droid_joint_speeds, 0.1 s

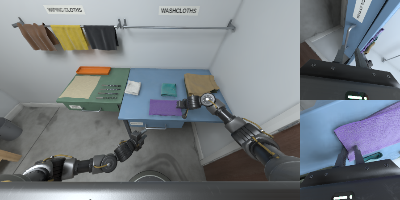R joints 38 29 -43 82 -55 -47 101, 621 -230 819, 46 14 -87, 5 98 19, 25. L joints 19 29 -85 102 31 -31 -40, 427 34 782, 70 -52 -49, 57 -1 82, 31. Torso joints 813. Base. Head 0 50. Camera 126 0 1504, 64 0 -77, 0 -100 0

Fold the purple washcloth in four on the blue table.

[-0.04, 0.02, 0.07, -0.04, 0.04, 0.24, -0.08, 0.83, 0.00, 0.00, 0.00, -0.01, -0.01, 0.00, 0.01, 0.72, 0.000, 0.000, 0.000, 0.00, 0.00, 0.00]
